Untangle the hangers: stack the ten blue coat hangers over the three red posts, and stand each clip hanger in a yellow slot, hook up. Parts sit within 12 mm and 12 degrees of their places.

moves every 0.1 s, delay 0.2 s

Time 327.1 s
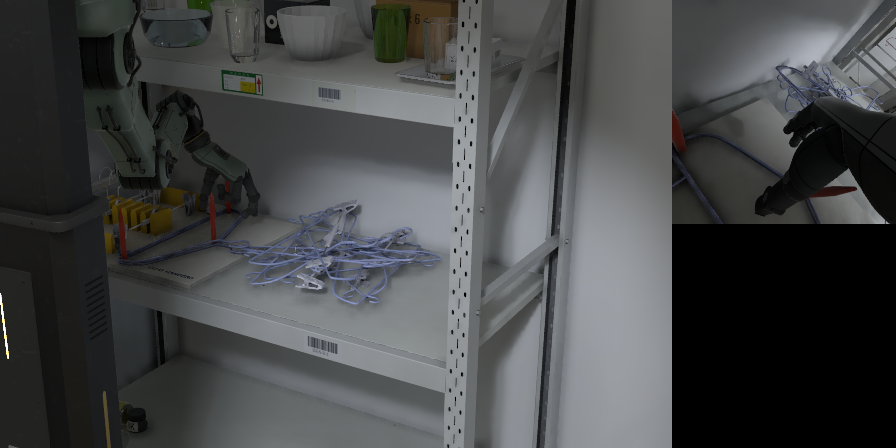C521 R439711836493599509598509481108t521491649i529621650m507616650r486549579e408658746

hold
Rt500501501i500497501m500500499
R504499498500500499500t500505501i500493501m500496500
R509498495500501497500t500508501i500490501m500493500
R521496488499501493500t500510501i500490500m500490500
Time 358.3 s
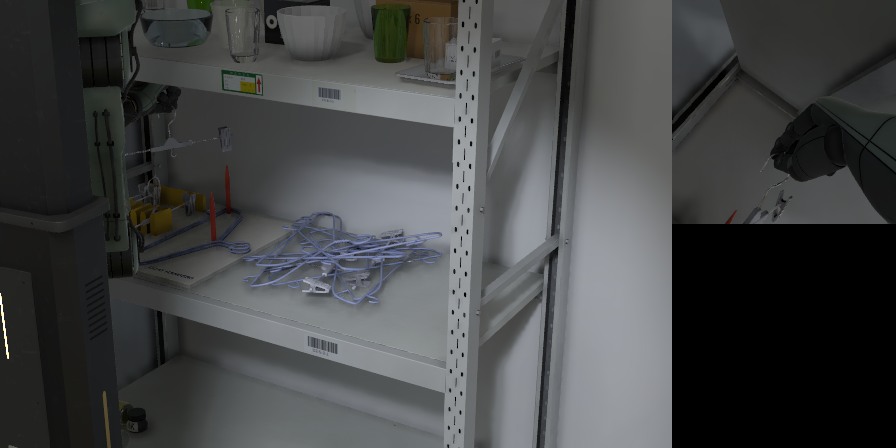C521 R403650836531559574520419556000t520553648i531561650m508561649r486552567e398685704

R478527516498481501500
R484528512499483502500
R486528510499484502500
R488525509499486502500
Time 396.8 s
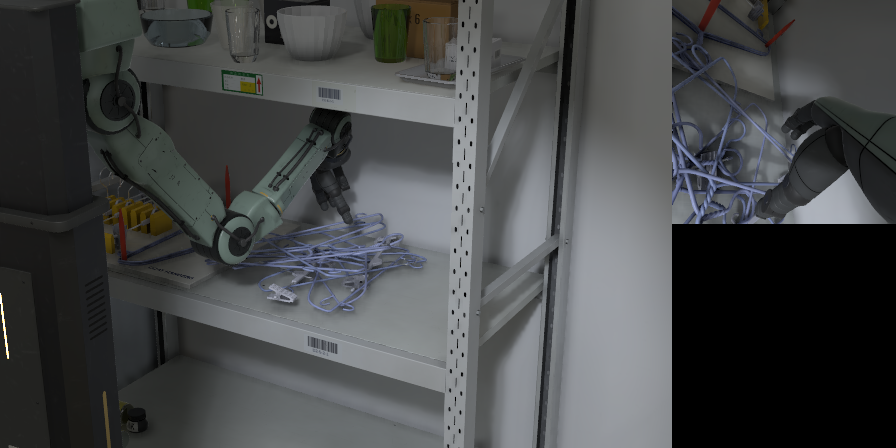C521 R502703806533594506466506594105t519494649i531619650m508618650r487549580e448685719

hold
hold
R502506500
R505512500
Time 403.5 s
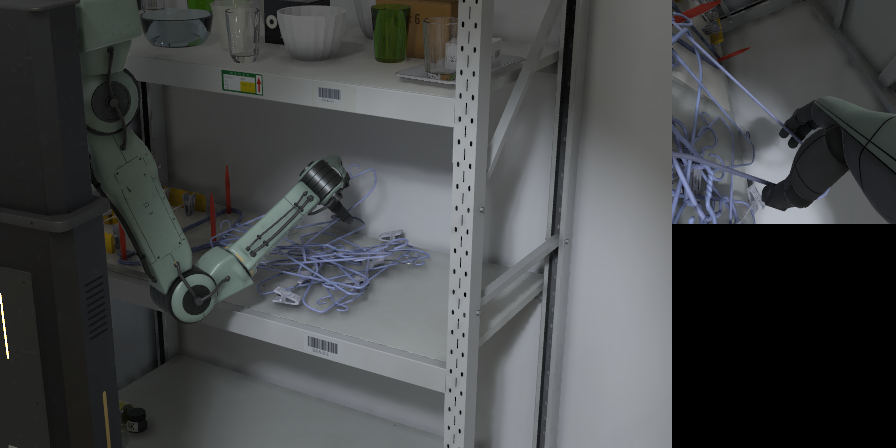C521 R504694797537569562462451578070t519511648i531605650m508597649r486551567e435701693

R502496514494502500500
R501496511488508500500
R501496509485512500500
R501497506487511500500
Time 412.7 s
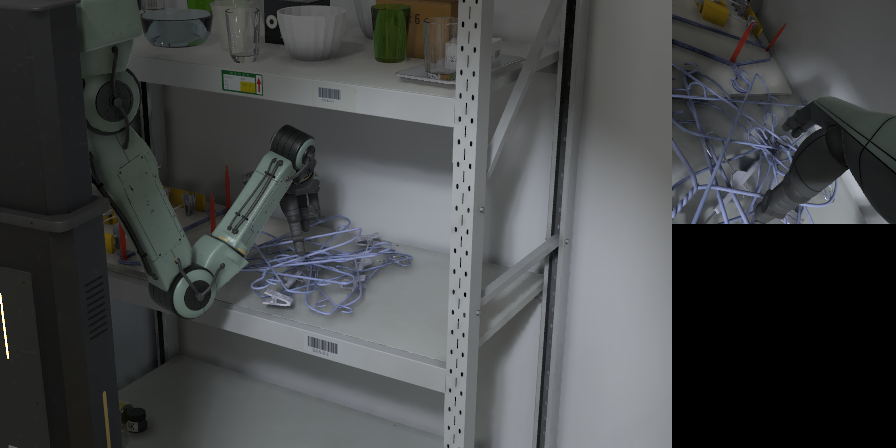C521 R483705770512599500497500600115t519490648i531623650m508624650r487548580e432701695

R500502500502499498500
R499505499503499495500
R498510499504498494500
R499513499504498494500
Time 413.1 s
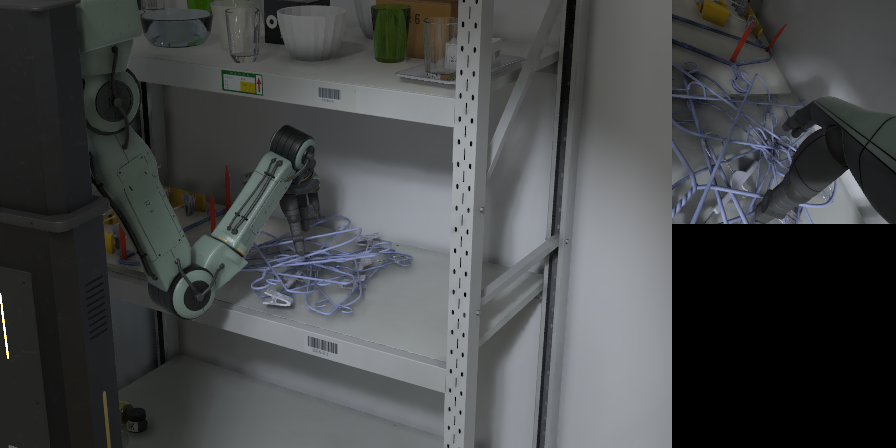C521 R483705770515599502496498600115t519489648i531623650m508624650r487548580e430702693

R501512499
R501508500
R501504501
hold
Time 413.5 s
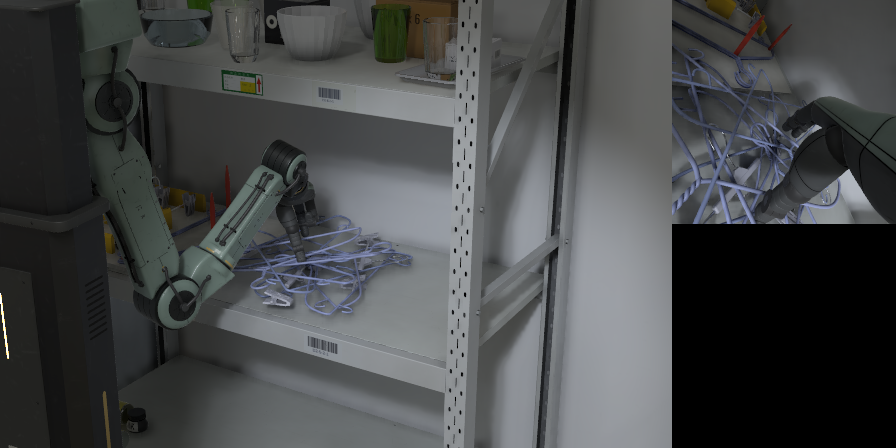C521 R483710770521598507494494600114t519490648i531623650m508624650r487548580e425704689

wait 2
Rt500505500i500496500m500496500
Rt500507500i500494500m500495500
Rt500506500i500495500m500495500
Rt500506500i500495500m500495500
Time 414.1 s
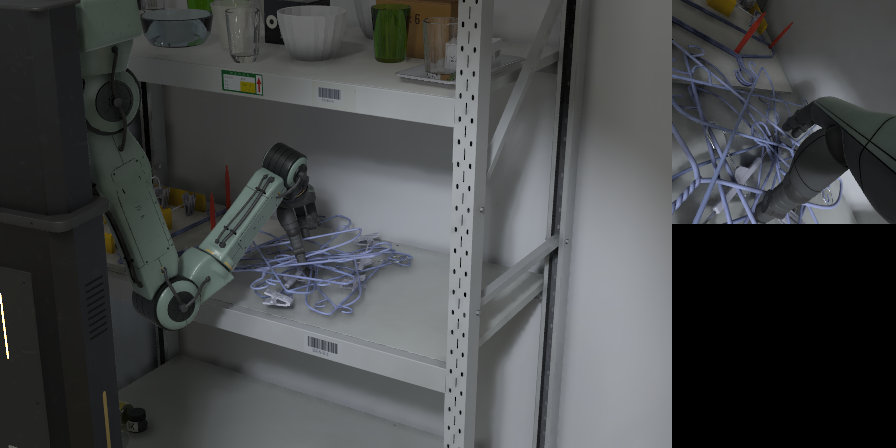C521 R483710770521598507494494600108t519493649i531620650m508621650r487548580e425704689

Rt500507500i500494500m500495500
Rt500501500i500499500m500495500
Rm500495500
Rt501508501i500496501m500498500r500500499
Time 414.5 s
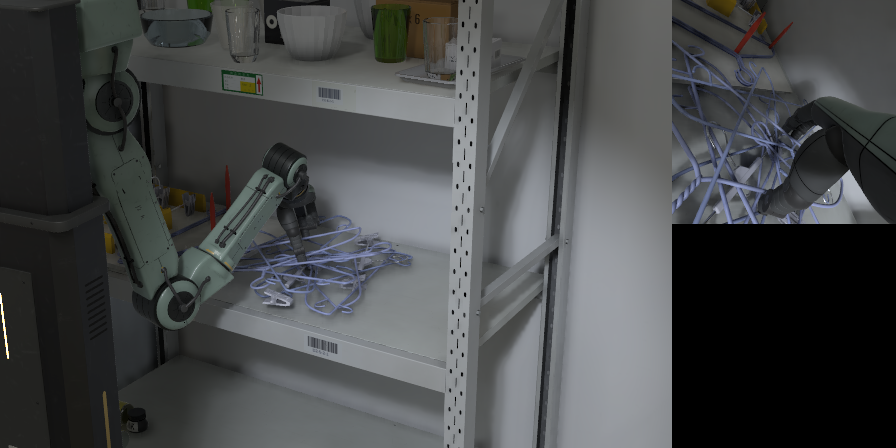C521 R483710770521598507494494600098t519498648i531616649m508615650r487548580e425704689

Rt501519501i500491501m500495500r500500497
Rt501528501i499486502m500491500r500500496
Rt501529500i499484501m500488500r500500496
Rr500500496
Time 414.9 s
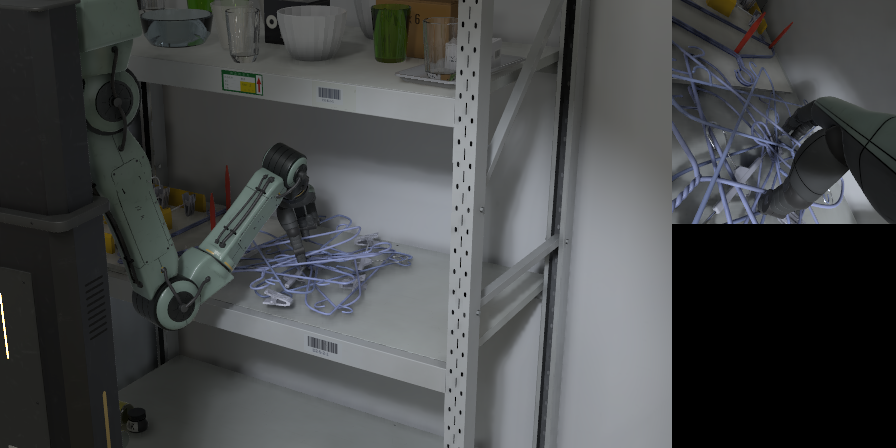C521 R483710770521598507494494600096t519500648i531616650m508614650r487548578e425704689

Rr500500497
Rr500500497
Rr500501497
hold
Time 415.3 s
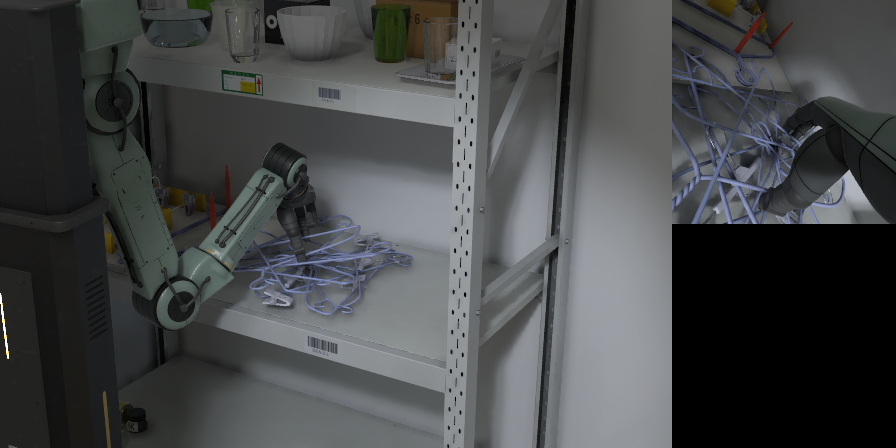C521 R483710770521598507494494600094t519501649i531616649m508613650r487549573e425704689

Rr500501497
hold
hold
R504499500498502502500r500501498
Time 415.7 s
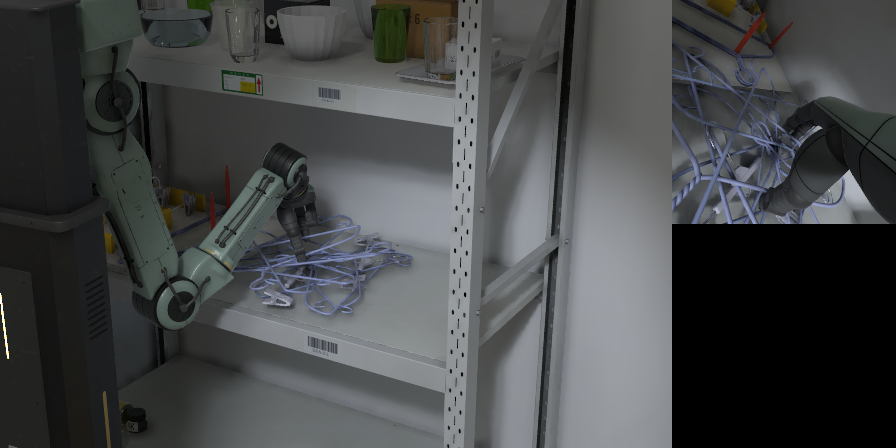C521 R483710770521598507494494600094t519501649i531616649m508613650r487550570e425704689

R508497500495505504500
R513496501491507506500
R518495501490508507500
R520492501492506504500
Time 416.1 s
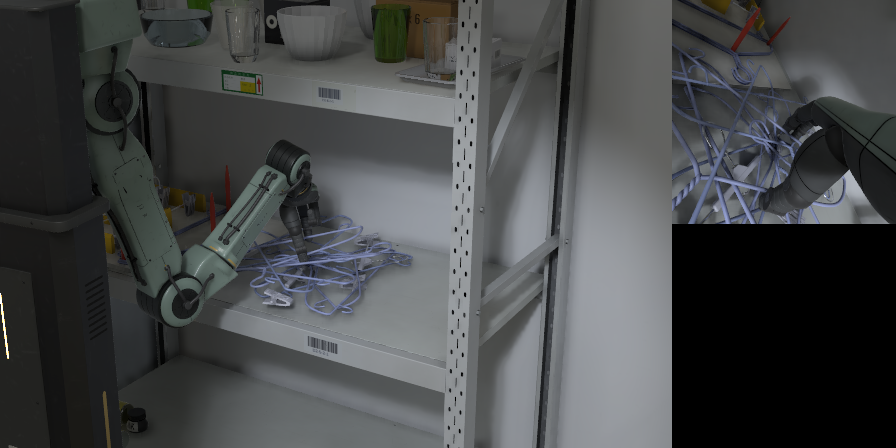C521 R486710770517599501500500600094t519501649i531616649m508613650r487551567e430702694

R521491501
R522491501498500499500
R522491502499500498500
R521492502500499498500
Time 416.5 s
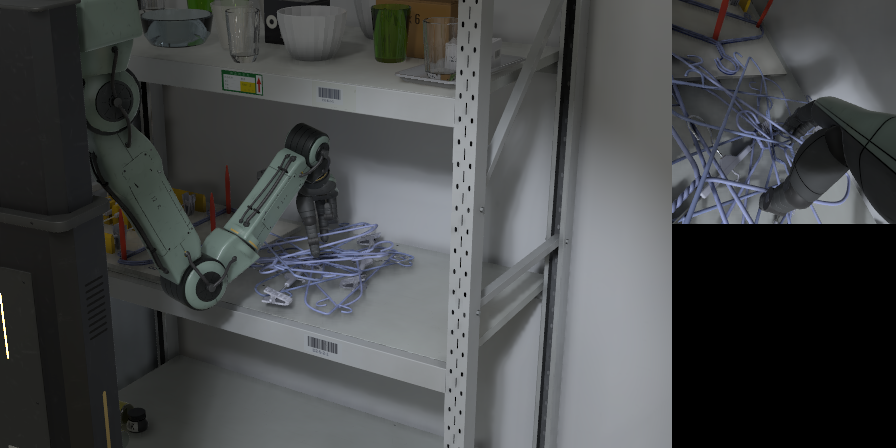C521 R494707769511599490506509599093t519501649i531616649m508612650r487551567e440697700

R521492501500499498500
R521491502500499497500
R522492502500500497500
R522493502501500497500
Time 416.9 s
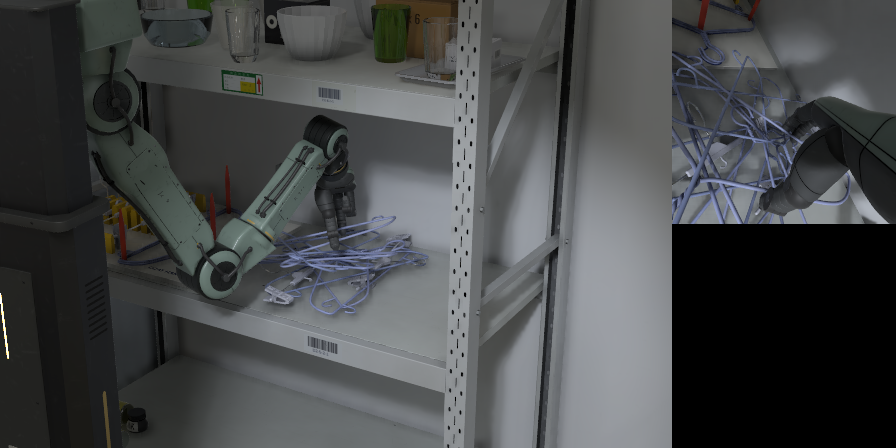C521 R504703770514598490505510599093t519501649i531616649m508612650r487551567e446693703

R522493502501500497500
R522492503501500497500
R523492503502501497500
R523492502502501497500i498483502r500501500
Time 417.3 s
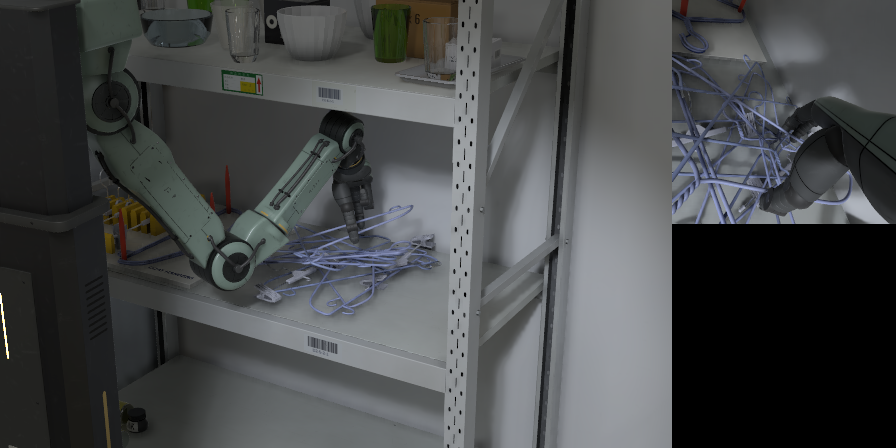C521 R514700771518598491504509600093t519501649i531616649m508611650r487551567e452690705

R523492502501500497500
R522493503501500497500
R521493503502500497500
R517495501
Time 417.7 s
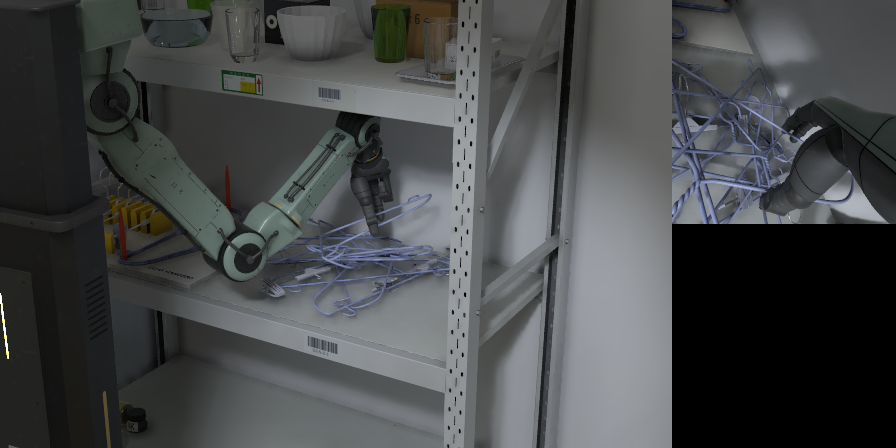C521 R525697772522597493505507600093t519501649i531616649m508611650r487552567e458686707

R512496501
R505498501500500499500
hold
R500499500
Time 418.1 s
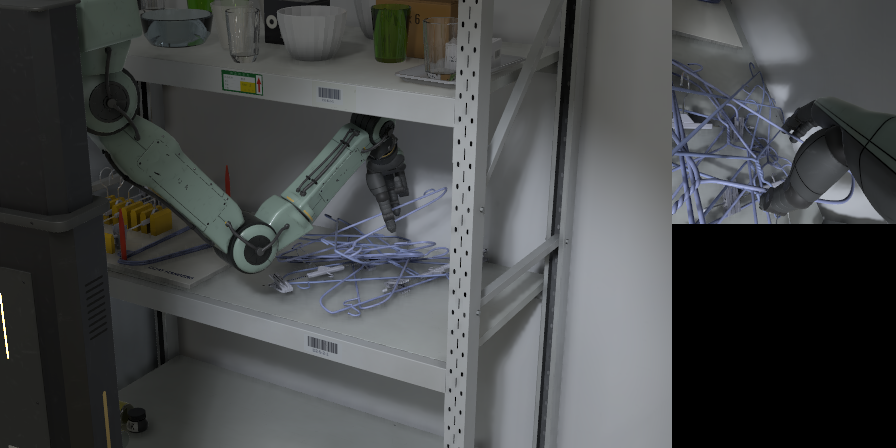C521 R531695773524597494505505600093t519502649i531616649m508611650r487552567e461683707

hold
R500500500
R497503502500500502500
R494505505500499505500
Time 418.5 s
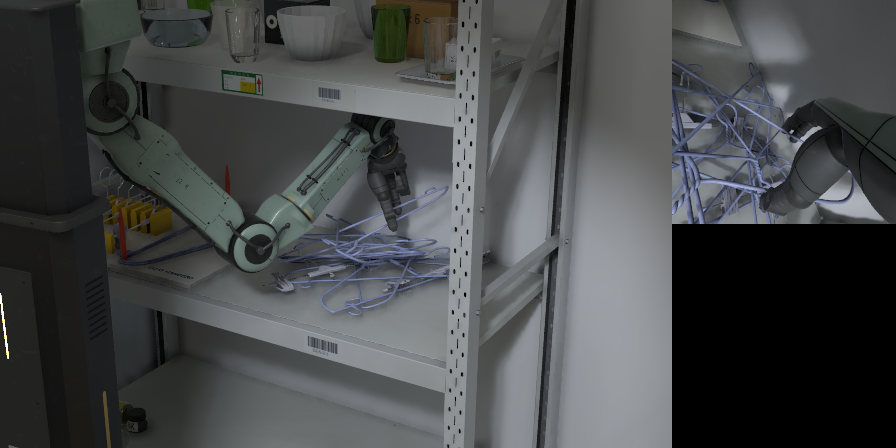C521 R532695773525597494505505600093t519502649i531616649m508611650r487552567e461683707

R490509509500497508500
R487513512500497510500
R487515514500497511500t503526500i498482502m500492500
R488515514500497511500
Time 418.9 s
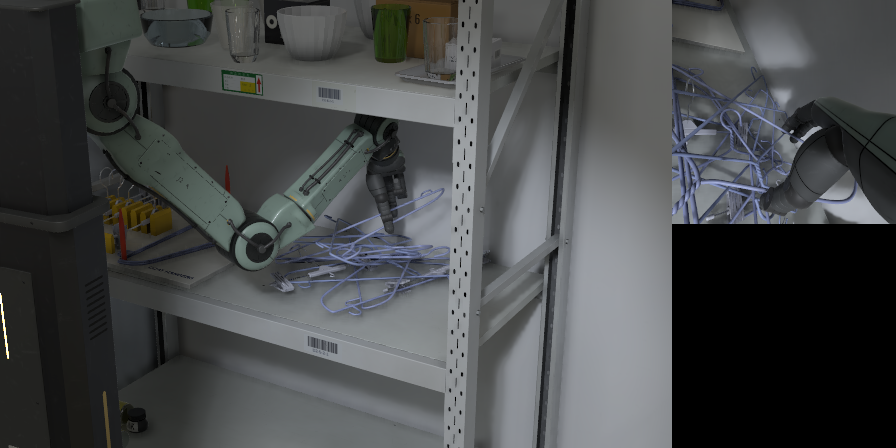C521 R528698776516599495501505600092t518502649i531616649m508610650r487552567e461682708

R491516511499498511500
R492516507499498511500
R488513499501498507500
R483509490503499503500
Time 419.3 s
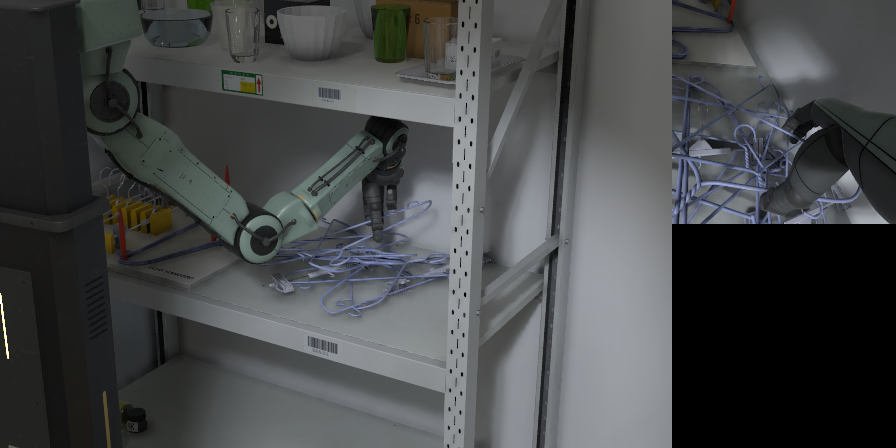C521 R522705782499600494496506600091t519502649i530616650m508608650r487552567e464679711

R480507485504498501500
R480507484504498501500
R480508484504498501500
R481507485504498501500
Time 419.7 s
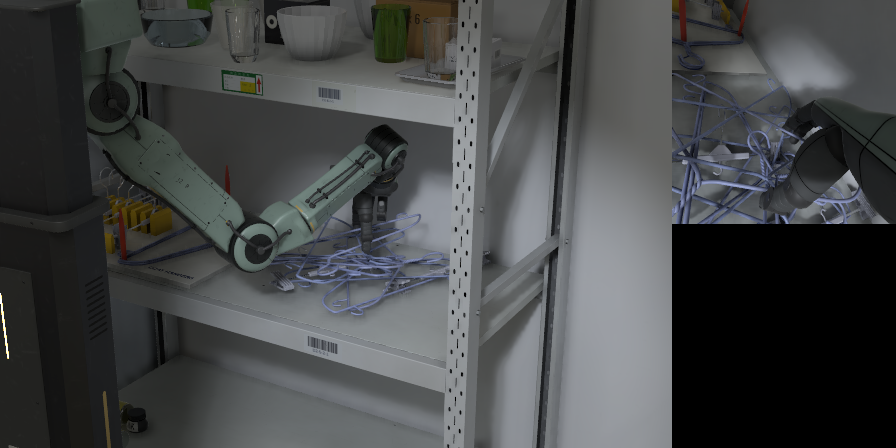C521 R515709778494600499493501600091t519502649i530617650m508608650r487552567e458686705

R485505489503498501500
R490504493502498501500
R495502496
hold
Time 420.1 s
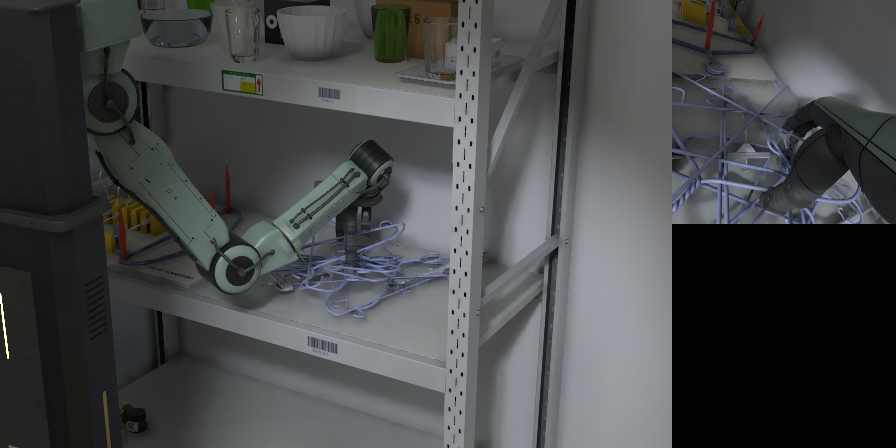C521 R507712772494600504491495599091t519502649i530617650m508608650r487552567e452692699

hold
R501501500
Rt501525500i499481502m500495500
R500501500
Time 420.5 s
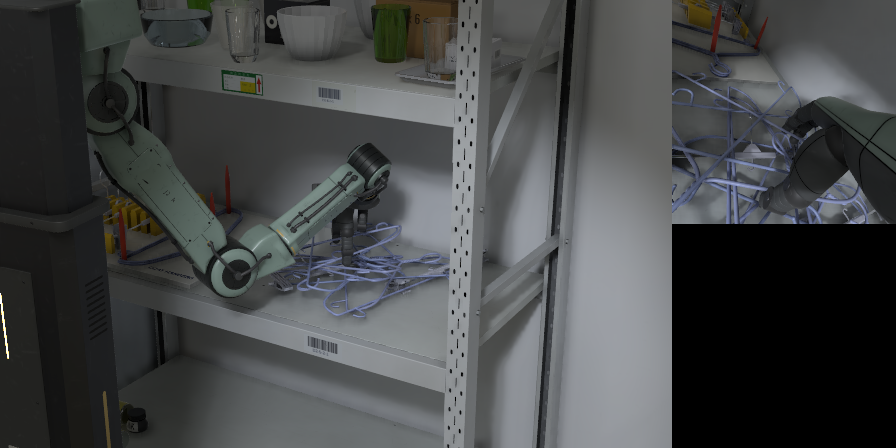C521 R506712771493600504490495599091t520503649i530617650m508608650r487552567e451692699

Re498496499
Re497492498
Re497491498
Re496491497
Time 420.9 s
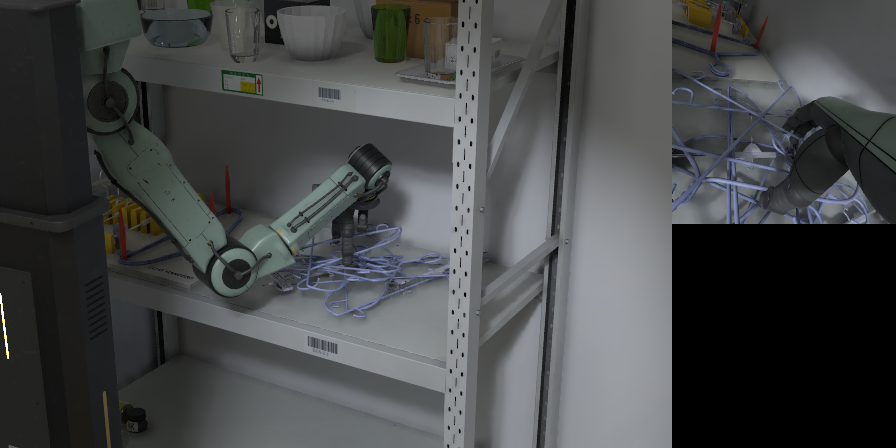C521 R506712772493600504490495599091t519503649i530617650m508609650r487552567e451690699

R500501500e496489497
Re495487497
Re495486497
Re495484497
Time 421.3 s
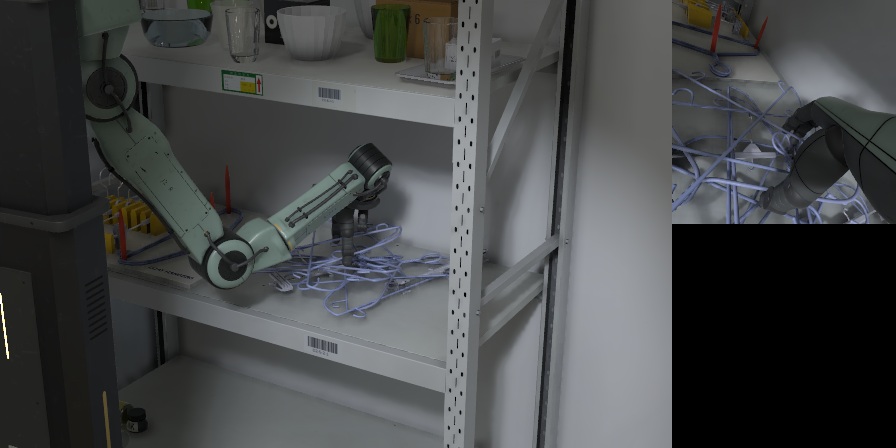C521 R507712772493600504490495599091t519503649i531617650m508609650r487552567e449685698

Re495483497
Re495483497
Re496483497
Re496483497
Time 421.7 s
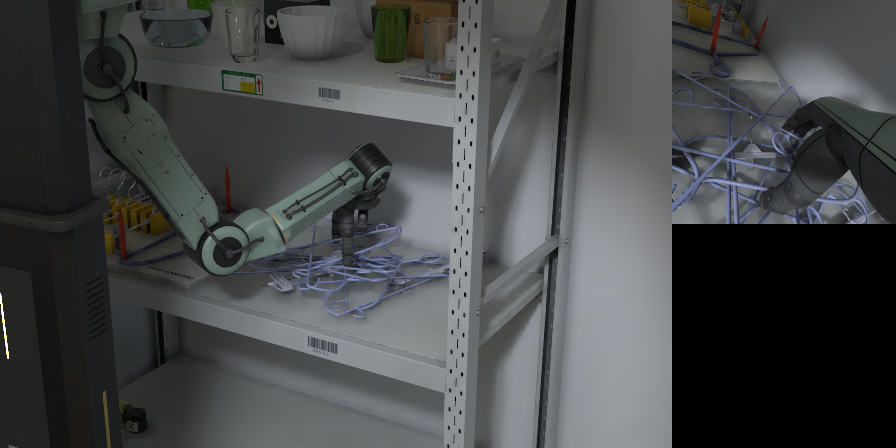C521 R506712772493600504490495599091t519503649i531617650m508609651r487552567e447678697

Re496482498
Re497482498
Re497482498
Re498482498
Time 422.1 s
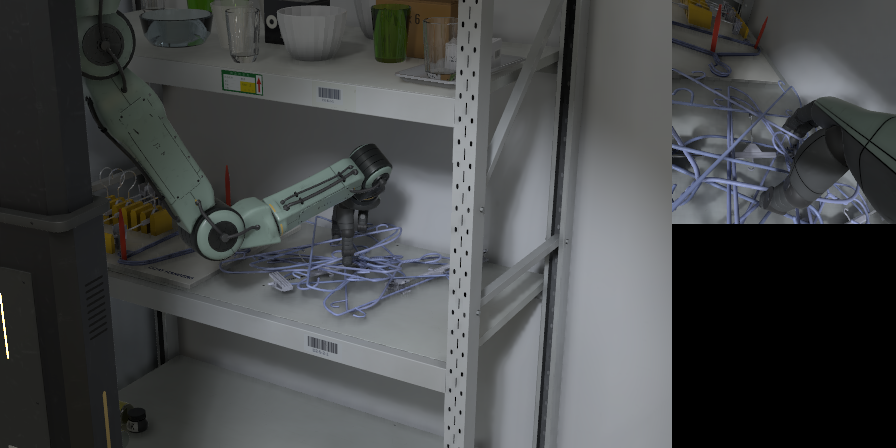C521 R506712772493600504490495599091t519503649i531617650m508609651r487552567e446669696

Rt500525500i499480502m501494499e498481499
Re498481499
Re499481499
Re499483499
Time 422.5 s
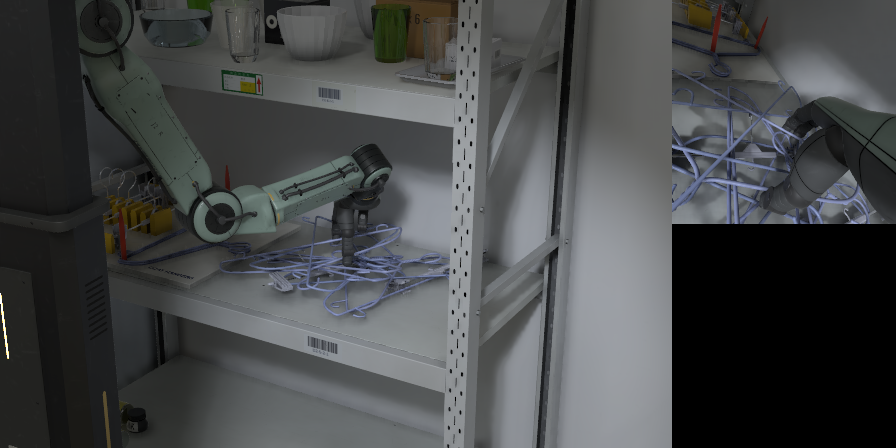C521 R506712772493600504490495599090t519503649i531617650m508608650r487552567e445661695

Re499486499
Re500489500
R500499500e500491500
Re500493500
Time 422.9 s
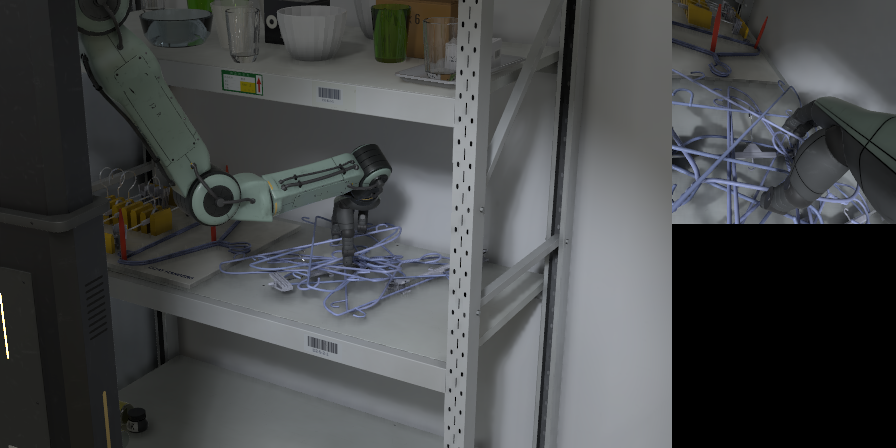C521 R506713772493600504490495599090t518503649i531617650m508609650r487552567e445654695

hold
hold
R500500500500500500500t502524500
hold
